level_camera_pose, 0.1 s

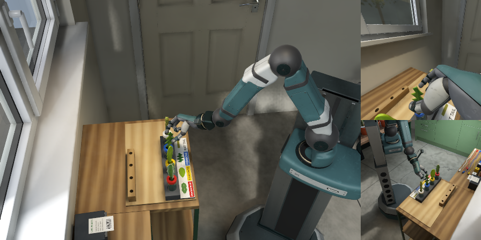R -41 1176 1033, -65 67 -35, -47 0 88, 26, tips 15 18 125, 15 75 126, 6 44 74. Base. Camera 1358, 0 72 69, 100 0 0
R490794508435567465453500588026t500500500i500500500m500500500 B500500500

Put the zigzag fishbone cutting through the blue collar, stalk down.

R490795508435567465453500588026m500499499
